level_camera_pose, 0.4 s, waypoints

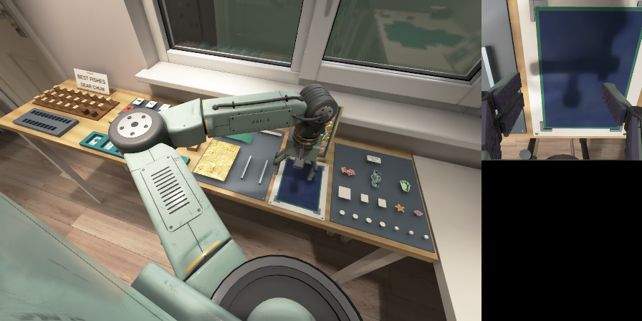R 165 506 372, 0 100 0, 94 0 -33, 90. Base. Camera 548, 0 77 64, 100 0 0
R541626343500600500594500467090 B500500500

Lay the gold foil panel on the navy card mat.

R505628355500600500594500467120
